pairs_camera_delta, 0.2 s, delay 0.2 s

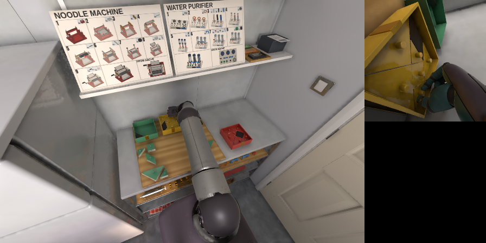R -77 -49 1156, -3 10 99, -99 13 -4, 4, tips 16 33 125, 16 60 126, 6 44 68, -10 42 61, -22 40 55. Base. Camera 1698, 0 -67 -74

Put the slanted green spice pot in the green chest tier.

position x=+0 y=-30 z=-32 grip=+9 thumb thumb_x=-1 thumb_y=-6 thumb_z=+0 index index_x=-1 index_y=+6 index_z=+0 middle middle_x=+0 middle_y=-1 middle_z=+4 ring ring_x=+0 ring_y=+0 ring_z=+2 little little_x=+1 little_y=-1 little_z=+4 | base forward=+0 left=+0 turn_left=+0.0
